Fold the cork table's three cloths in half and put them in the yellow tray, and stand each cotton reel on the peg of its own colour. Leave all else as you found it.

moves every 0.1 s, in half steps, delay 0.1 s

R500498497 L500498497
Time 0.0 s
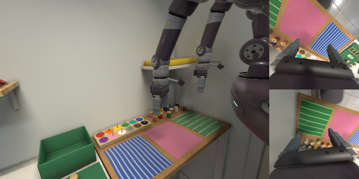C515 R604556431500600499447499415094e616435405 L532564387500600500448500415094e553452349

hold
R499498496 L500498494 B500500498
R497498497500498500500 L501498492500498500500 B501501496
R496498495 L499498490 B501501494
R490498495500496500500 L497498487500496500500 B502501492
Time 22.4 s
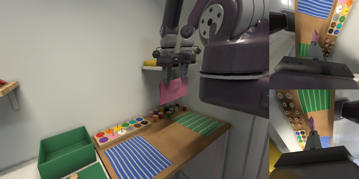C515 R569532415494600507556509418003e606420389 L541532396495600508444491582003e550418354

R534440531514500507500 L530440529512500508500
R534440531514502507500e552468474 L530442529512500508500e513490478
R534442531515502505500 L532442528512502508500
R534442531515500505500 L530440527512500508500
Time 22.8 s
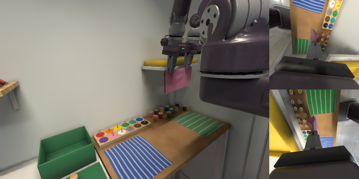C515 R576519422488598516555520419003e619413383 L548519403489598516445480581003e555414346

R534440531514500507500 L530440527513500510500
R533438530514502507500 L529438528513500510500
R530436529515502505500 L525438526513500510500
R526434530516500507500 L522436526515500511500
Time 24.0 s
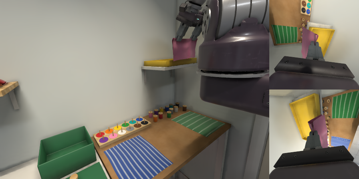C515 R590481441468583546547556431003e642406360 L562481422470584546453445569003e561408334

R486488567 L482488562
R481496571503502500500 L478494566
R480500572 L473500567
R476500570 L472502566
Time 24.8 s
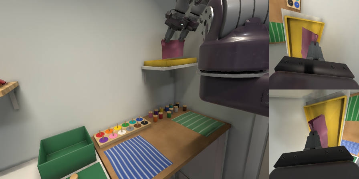C515 R581480469468582547546557432003e629406382 L553480450468582547454443568003e562415355

R460508558 L456510553
R460510558 L456510553
R462508554 L458508549
R466508547 L463506542
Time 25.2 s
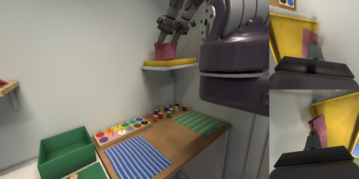C515 R572482481468582547546557432003e622410395 L544482463468582547454443568003e560422366

R474506535 L470504533
R482502526 L478504521
R490500513 L485500507
hold
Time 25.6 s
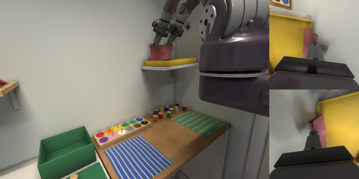C515 R568483489468582547546557432003e618414403 L540484470468582547454443568003e558427373

hold
L496498493500498500500
hold
hold
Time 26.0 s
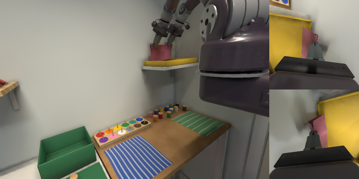C515 R568483489467582548546558433003e618414403 L540484470468582548454443568003e557428373

hold
hold
hold
hold
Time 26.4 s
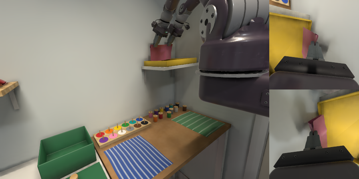C515 R567483489467582548546558433003e618414403 L539484470468582548454443568003e557428374

hold
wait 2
R500504494 L498504491
R502512493 L501510489
R504518489 L503516485
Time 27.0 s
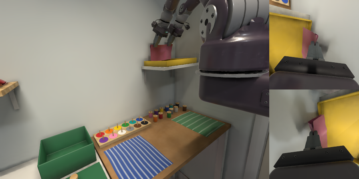C515 R568484489467582548546558432003e618414403 L540484470468582548454443568003e557428373

R505522485 L504520483
R509522482 L507522478
R512520480 L509520477
R512518477 L511518475
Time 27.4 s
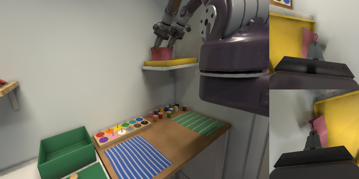C515 R569488486468582548546558433003e618414402 L541488468468582548454442568003e558427372

R512518477 L512516474
R513518478 L512516474
R513518478 L509518474
R512520477 L509518474
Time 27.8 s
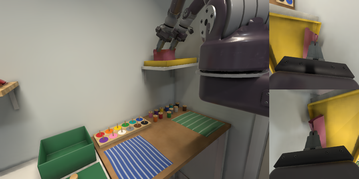C515 R572492482468582548546558433003e620413400 L544492463468582548454442567003e559425369

R510520478 L511518475
R512520480 L511518475
R512520480 L511520475
R513520478 L511520475
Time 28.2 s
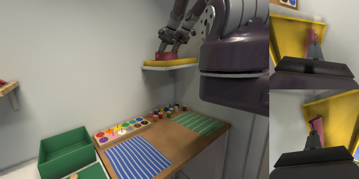C515 R574496478468582548546558433003e621413398 L547497459468582548454442568003e561424367

R513520478 L511518475
R513520478 L511520475
R513520478 L511518475
R512520480 L511518475
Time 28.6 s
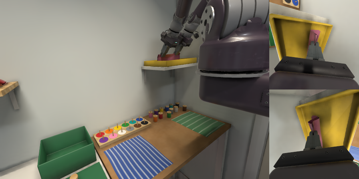C515 R577501474468582548546558433003e622412396 L549501455468582548454442567003e562423366

R512520480 L511518475
R513520478 L511520475
R514520480 L512520474
R514520480 L512518474
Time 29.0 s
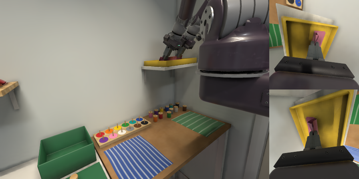C515 R580505470468582548546558433003e623413395 L552505451468582548454442567003e563423364

R513520478 L511518475
R512518480 L509518477
R511516482 L507516478
R508514485 L506510482
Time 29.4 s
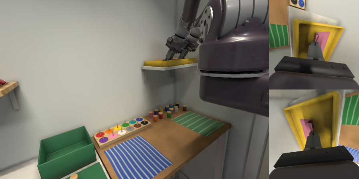C515 R583509466467582548546558433003e624415392 L555509447468582548454442567003e564423363

R507510489 L504508486
L499504490
hold
hold
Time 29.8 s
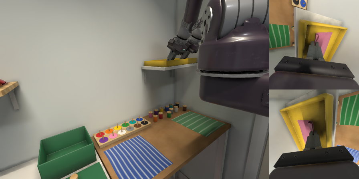C515 R584511464467582548546558433003e625417391 L556511446468582548454442567003e565424363

hold
R500500497500500500517 L498500494500500500517
hold
L498498494
hold
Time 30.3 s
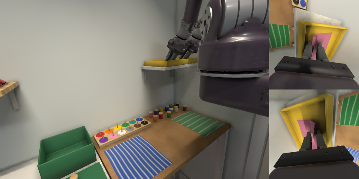C515 R584511464467582548546558433020e625417391 L556511446468582548454442567020e565423362

hold
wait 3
R496496493
hold
hold
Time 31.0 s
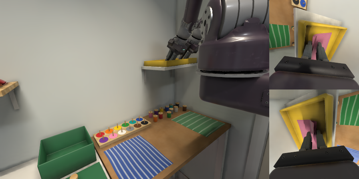C515 R584511464467582548546558432020e625417391 L556511445468582548454442567020e565423362

hold
R501490492 L501492489
R505480485 L505482485
R509470479 L510470481
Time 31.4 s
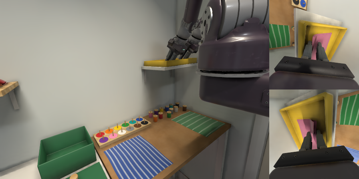C515 R584511464467582548546558432020e625416390 L556511445468582548454442568020e565423362

R512466477 L513466476
R515464477 L513464476
R515464477 L513464476
R512468474497500497500 L512466474496500498500
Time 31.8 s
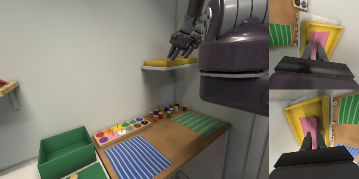C515 R586504459467582548546558433020e628412385 L559505441468582548454442567020e565419356

R512474468495500497500 L511472470493500498500
R511478464492500494500 L510478465493500495500
R512480461491500492500 L509482458492500494500
R513482460489500493500e511484475 L509482455489500493500e496492483
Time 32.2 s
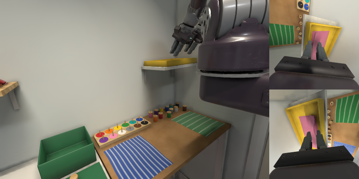C515 R589498453469584545547555431020e631407378 L561499435469584545453445570020e565415351

R513484460489500493500 L511482457488500492500
R513486463489500493500 L509484461489500493500
R511488467491500492500 L506486464490500495500
R508490472492500494500 L505490472493500495500
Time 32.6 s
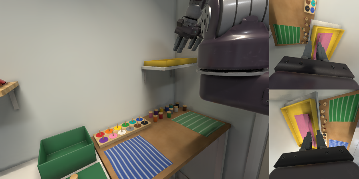C515 R592495445473588539550547427020e634405372 L564495426474588539451453573020e564412344

R504490480495500497500 L504492480495498497500
R501494489 L501496489496498498500
hold
hold
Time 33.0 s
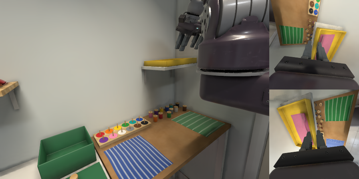C515 R594493441476590536551543425020e636405369 L565494422476590535449457575020e563411342

hold
hold
L500498497
R500500500 L497498497
hold
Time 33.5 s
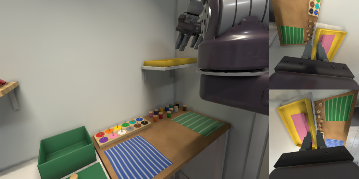C515 R594493441476590535551543425020e636405369 L565494422476590535449457575020e563411342

hold
hold
R505506493496500498530 L504518492495502497530
R509514489493502495500 L505540485488502492500
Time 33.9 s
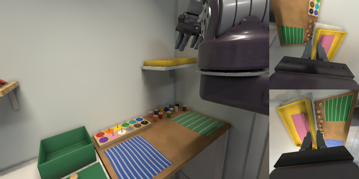C515 R594494442476590535551543425021e636405370 L564494422476591535449458575026e563411342

R517524486489502493500 L509562479482500489500
R520530483487502490500 L511574475480500486500
R520530483487500490500 L511582475479502484500
R518530484487500490500 L509584477480502486500
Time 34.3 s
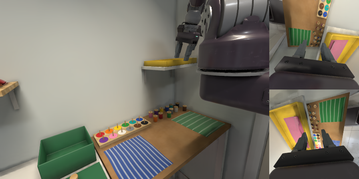C515 R597499439482594528552533421050e634405372 L566508418484596522447473580050e563414347

R515530487488502492500 L509582482482500489500
R512528490488502492500 L510580487485500489500
R508526491488500492500 L509582492491500492500
R506526492488500492500 L505582496493500495500
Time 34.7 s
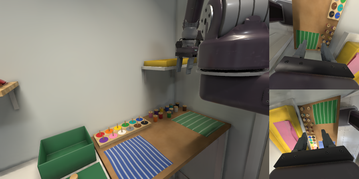C515 R601506437487597519553523419050e632406377 L569526415493599510446488583050e564420358

R505526493489500493500 L506582498493500495500
R506524495491500492500 L506582500496500495500
R506524495491500492500 L504582499496500495500
R505524493489500493500 L504582499496500495500
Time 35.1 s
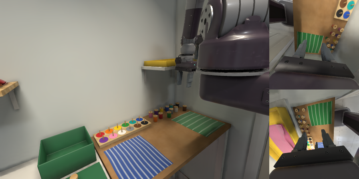C515 R602511436493599511554513417050e629407383 L570544415496600505445493583050e565430369

R503524495489500493500 L507582499496500495500
R503524495491500492500 L510580502496500495500
R503524495492500494500 L514578507
R503522495495500497500 L519576510499500498500
